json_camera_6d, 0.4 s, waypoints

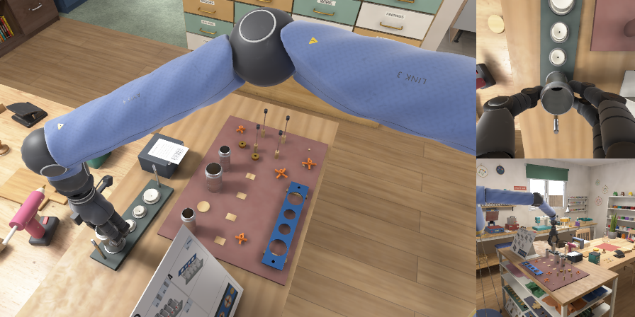R -355 197 881, -1 63 77, 90 34 -27, 40, tips 0 -31 176, 15 32 178, -15 31 177. Base. Camera 909, 2 -63 -77
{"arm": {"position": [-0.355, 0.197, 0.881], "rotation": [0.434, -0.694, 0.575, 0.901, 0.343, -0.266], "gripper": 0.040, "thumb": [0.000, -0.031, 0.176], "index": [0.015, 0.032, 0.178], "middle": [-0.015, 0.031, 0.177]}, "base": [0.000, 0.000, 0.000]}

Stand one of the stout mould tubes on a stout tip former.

{"arm": {"position": [-0.355, 0.198, 0.882], "rotation": [0.434, -0.694, 0.575, 0.901, 0.343, -0.266], "gripper": 0.058, "thumb": [0.000, -0.043, 0.176], "index": [0.015, 0.042, 0.178], "middle": [-0.015, 0.041, 0.178]}, "base": [0.000, 0.000, 0.000]}
